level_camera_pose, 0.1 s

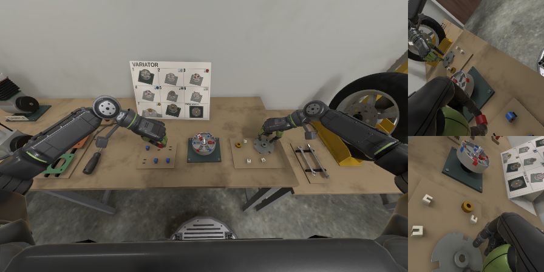R 295 519 388, 0 100 0, -95 0 31, 19, tips 15 23 124, 15 71 125, 6 43 74, -10 40 66, -21 39 60. L -176 453 315, 4 99 16, -99 1 16, 2, tips 15 -34 124, 16 -58 125, 6 -45 64, -10 -41 57, -21 -41 51. Base. Head -1 51. Camera 1352, 0 78 62, 100 0 0
R574630347500600500405500531019t500500500i500500500m500500500r500500500l500500500 L456613329504599516401501516002t500500500i500500500m500500500r500500500l500500500 B500500500 E500500

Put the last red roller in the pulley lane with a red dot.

R574630347499600500405499531019i500499500r500499499 L468611331503599510404500527000t501486495i502512495m500499498r499499499
